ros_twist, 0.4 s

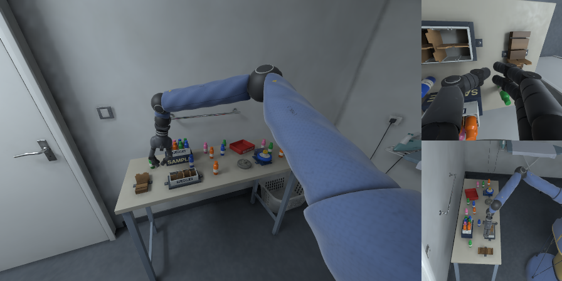R 875 20 126, 8 20 -98, 7 98 20, 3, tips 0 -14 177, 15 12 178, -15 12 177. Base. Head -19 26. Camera 145 -34 599, 85 -29 -44, -33 -94 0

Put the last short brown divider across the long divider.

twist: {linear: {x: 0.029, y: 0.216, z: -0.008}, angular: {x: -0.03, y: -0.04, z: 1.27}}
gripper: {position: 0.004}
thumb: {thumb_x: 0.000, thumb_y: 0.000, thumb_z: 0.000}
index: {index_x: 0.000, index_y: 0.000, index_z: 0.000}
middle: {middle_x: 0.000, middle_y: 0.000, middle_z: 0.000}
cmd_vel: {linear: {x: 0.000, y: 0.000}, angular: {z: 0.000}}
head: {pan: 0.00, tilt: 0.00}
